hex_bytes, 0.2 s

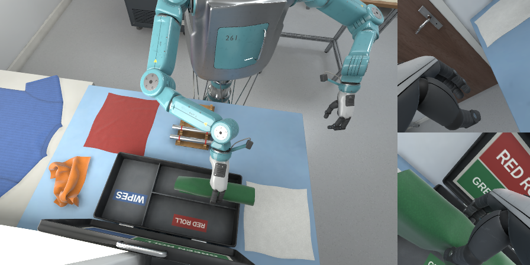R 86 699 150, -2 99 -13, -18 -13 -97, 52, tips 16 14 124, 21 81 125, 4 81 125. L 554 691 423, 0 100 0, -11 0 99, 34, tips 15 -23 124, 21 -71 126, 4 -71 125. Base. Camera 1683, 3 89 46, 100 -3 0

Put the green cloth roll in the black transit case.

74087A82A7958027FD9BF800800800800800800800800800800800800800800800A67800800800800800800800800800800800800
